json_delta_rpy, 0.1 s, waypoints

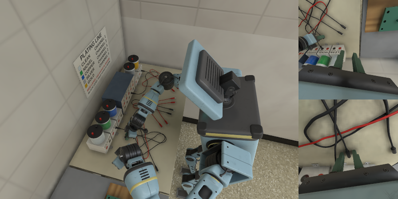R 559 73 15, 39 15 -91, -35 94 0, 26. L 496 299 221, 40 -14 -90, 34 94 0, 26. Base. Camera 264 596 1109, 17 -62 -77, -96 -27 1

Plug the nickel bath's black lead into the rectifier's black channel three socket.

{"right": {"position": {"x": 2.1, "y": -0.1, "z": -3.0}, "rotation": {"roll": 0.0, "pitch": -0.2, "yaw": -0.6}, "grip": 0.00}, "left": {"position": {"x": 0.9, "y": 0.3, "z": -0.5}, "rotation": {"roll": -0.4, "pitch": 0.2, "yaw": 0.4}}, "base": {"forward": 0.3, "left": -0.2, "turn_left": 0.0}}
